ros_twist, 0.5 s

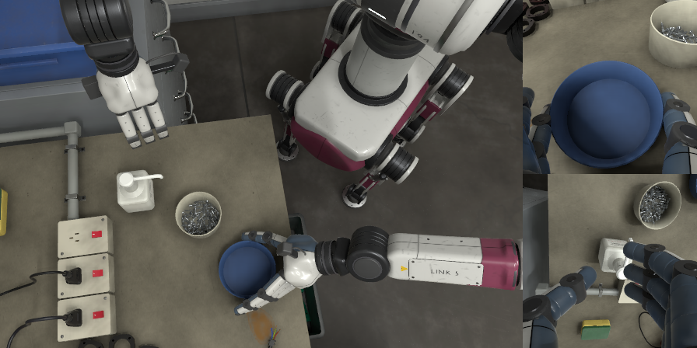R 627 -209 959, 12 13 -98, 48 86 18, 26, tips 0 -22 145, 23 22 147, 0 21 146, -23 21 146. L 690 62 784, 53 -68 -50, -83 -54 -16, 122, tips 0 60 151, 23 -87 140, 0 -81 144, -23 -62 151. Camera 783 133 1640, -28 -18 -94, -60 80 2

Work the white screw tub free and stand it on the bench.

right_twist: {linear: {x: 0.000, y: 0.000, z: 0.000}, angular: {x: 0.00, y: 0.00, z: 0.00}}
right_gripper: {position: 0.026}
right_thumb: {thumb_x: 0.000, thumb_y: 0.000, thumb_z: 0.000}
right_index: {index_x: 0.000, index_y: 0.000, index_z: 0.000}
right_middle: {middle_x: 0.000, middle_y: 0.000, middle_z: 0.000}
right_ring: {ring_x: 0.000, ring_y: 0.000, ring_z: 0.000}
left_twist: {linear: {x: 0.000, y: 0.000, z: 0.000}, angular: {x: 0.00, y: 0.00, z: 0.00}}
left_gripper: {position: 0.126}
left_thumb: {thumb_x: 0.000, thumb_y: 0.042, thumb_z: -0.017}
left_index: {index_x: 0.000, index_y: 0.000, index_z: 0.000}
left_middle: {middle_x: 0.000, middle_y: 0.000, middle_z: 0.000}
left_ring: {ring_x: 0.000, ring_y: -0.027, ring_z: -0.009}
